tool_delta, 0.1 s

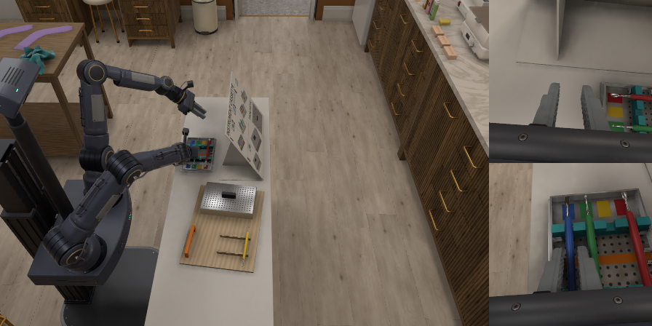R -261 1277 1265, 3 69 72, 100 0 -4, 16. L -207 1199 1430, 71 71 -2, -3 0 -100, 25. Base. Camera 1306, -1 73 68, 100 1 0

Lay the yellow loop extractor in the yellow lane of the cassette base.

R503508464500500500500 L500500500 B500500500
